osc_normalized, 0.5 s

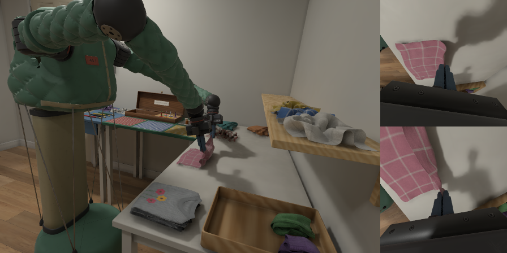R 730 16 881, 30 -2 -95, 95 -7 30, 2. L 727 235 882, 18 -44 -88, 96 -12 26, 2. Base. Camera 931 -849 1213, -29 92 -25, 94 32 8

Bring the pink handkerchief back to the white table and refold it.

[-0.375, -0.013, -0.147, -0.033, -0.431, 0.030, 1.00, -0.382, 0.002, -0.144, -0.092, -0.356, 0.100, 0.96, 0.000, 0.000, 0.000]
